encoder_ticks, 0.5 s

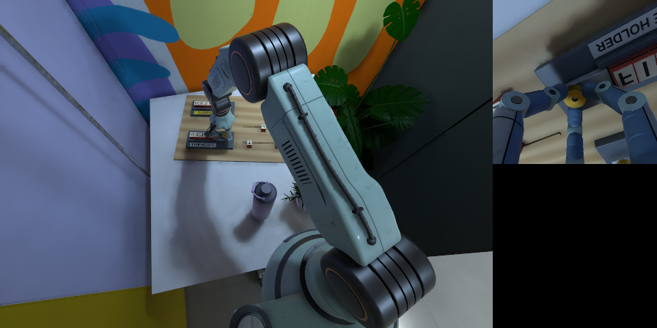R joints -17 57 80 -3 38 2, 550 177 803, -1 -1 -100, 95 31 -1, 19, tips 0 -17 147, 16 8 146, -15 9 147. Torso joints 313. Base. Head -12 63. Camera 30 197 1545, 44 -9 -89, -21 -98 0
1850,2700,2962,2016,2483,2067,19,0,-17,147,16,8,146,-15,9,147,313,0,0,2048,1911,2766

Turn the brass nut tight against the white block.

1851,2700,2961,2022,2485,2842,4,0,-9,143,4,2,141,-4,1,141,313,0,0,2048,1911,2766
